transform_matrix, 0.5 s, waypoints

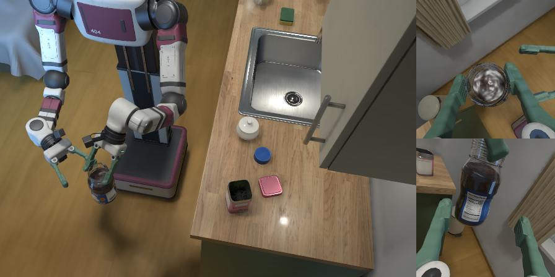R 568 11 1078, 53 84 -15, 85 -52 11, 98. L 594 99 1160, 62 -31 -72, -41 -91 4, 58. Camera 1024 475 2162, -52 -6 -85, -18 98 3
right matrix: -0.015 0.850 0.527 0.568 0.183 -0.516 0.837 0.011 0.983 0.109 -0.147 1.078; gripper: 0.098
left matrix: 0.672 -0.408 0.618 0.594 -0.268 -0.912 -0.311 0.099 0.690 0.044 -0.722 1.160; gripper: 0.058

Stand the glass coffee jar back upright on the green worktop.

right matrix: -0.018 0.852 0.523 0.561 0.182 -0.511 0.840 0.001 0.983 0.111 -0.146 1.081
left matrix: 0.720 -0.319 0.616 0.541 -0.240 -0.948 -0.209 0.200 0.651 0.002 -0.759 1.147; gripper: 0.048
